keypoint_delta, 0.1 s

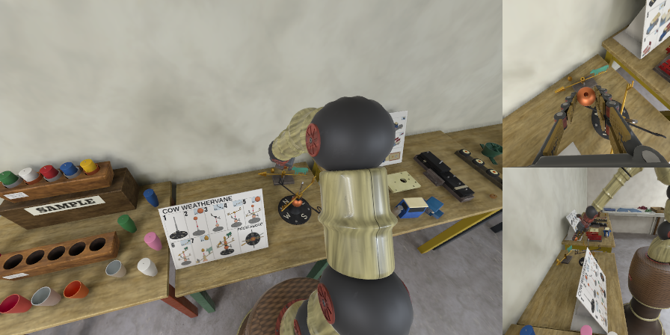R 160 704 665, 22 81 54, 92 1 -39, 37. Base. Camera 1741, 0 74 67, 100 0 0

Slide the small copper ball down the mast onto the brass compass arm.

R541488466519501494498500497 B500500500
